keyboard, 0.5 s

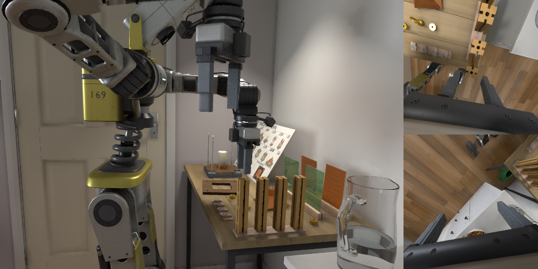R 33 17 497, 0 100 0, 44 0 90, 110. L 127 212 812, -1 100 1, 19 1 -98, 45. Base. Camera 1199, 0 14 99, 100 -2 0

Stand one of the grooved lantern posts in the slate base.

L> f43 s2
